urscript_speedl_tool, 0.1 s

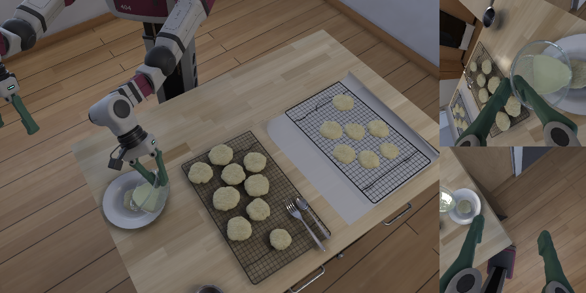R -505 663 482, 6 91 -42, -95 19 26, 100. L -154 768 385, 43 76 -48, -88 46 -5, 4. Camera 900, 0 84 54, 100 0 0

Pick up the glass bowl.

speedl(in_tool([0.000, 0.000, 0.000, 0.00, 0.00, 0.00]), a=5) # right
rq_move(0) # right
speedl(in_tool([0.007, 0.000, -0.007, 0.13, 0.04, 0.05]), a=5) # left
rq_move(255) # left
